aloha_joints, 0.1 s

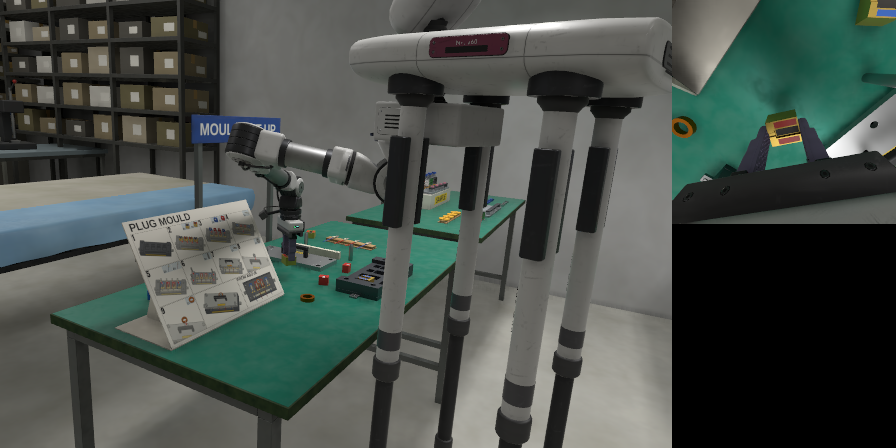R joints -39 102 111 111 86 66 44, 689 -95 77, 0 0 -100, 93 -38 0, 40. Torso joints 682. Base. Camera -391 932 523, 64 -74 -22, -75 -66 6
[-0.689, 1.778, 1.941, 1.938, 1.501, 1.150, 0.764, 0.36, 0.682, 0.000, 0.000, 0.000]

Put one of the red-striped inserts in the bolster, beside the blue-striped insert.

[-0.655, 1.816, 1.918, 2.068, 1.511, 1.150, 0.481, 0.27, 0.682, 0.000, 0.000, 0.000]
